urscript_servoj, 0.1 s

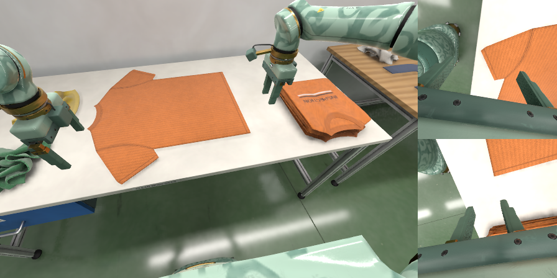R joints 108 40 -113 77 -105 94 -85, 559 -291 1023, -1 1 -100, 100 0 -1, 45. L joints 92 58 -86 109 125 -112 -3, 453 286 1029, 0 0 -100, 100 -1 0, 110. Torso joints 360. Base. Head -10 52. Camera 133 -13 1389, 61 -11 -79, -18 -98 0
servoj([1.8929, 0.7029, -1.9701, 1.3377, -1.8243, 1.6409, -1.4841]) # right
rq_move(151) # right
servoj([1.6059, 1.0094, -1.4934, 1.8999, 2.1742, -1.9512, -0.0577]) # left
rq_move(0) # left
set_torso([0.360])
set_base([0.000, 0.000, 0.0000])
set_head([-0.1760, 0.9076])

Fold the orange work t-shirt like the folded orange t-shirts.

servoj([1.9165, 0.7208, -1.9608, 1.3704, -1.8372, 1.6524, -1.4714]) # right
servoj([1.6235, 1.0229, -1.4836, 1.9253, 2.1866, -1.9642, -0.0402]) # left
set_torso([0.338])
set_base([0.000, 0.000, 0.0001])
